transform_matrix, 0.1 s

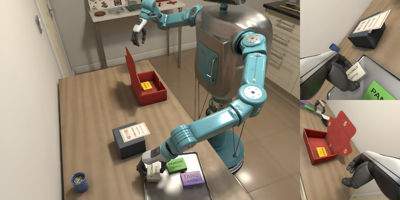R 430 -291 201, -1 0 -100, 90 43 0, 27, tips 15 26 125, 21 68 126, 4 68 125. L 628 463 29, 1 0 -100, -94 35 -1, 45, tips 15 -16 125, 21 -76 125, 4 -76 125. Base. Camera 763 948 769, -22 -75 -62, -94 33 -6
right matrix: -0.428 0.904 -0.005 0.430 0.904 0.428 0.001 -0.291 0.003 -0.004 -1.000 0.201; gripper: 0.027; thumb: 0.015 0.026 0.125; index: 0.021 0.068 0.126; middle: 0.004 0.068 0.125
left matrix: -0.346 -0.938 0.013 0.628 -0.938 0.346 -0.001 0.463 -0.004 -0.012 -1.000 0.029; gripper: 0.045; thumb: 0.015 -0.016 0.125; index: 0.021 -0.076 0.125; middle: 0.004 -0.076 0.125
base: 0.000 0.000 0.000

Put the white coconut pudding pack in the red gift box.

right index: 0.021 0.068 0.125; middle: 0.004 0.067 0.125
left matrix: -0.337 -0.941 0.013 0.625 -0.941 0.338 0.000 0.459 -0.004 -0.012 -1.000 0.073; gripper: 0.030; thumb: 0.015 -0.026 0.123; index: 0.021 -0.069 0.124; middle: 0.004 -0.073 0.124
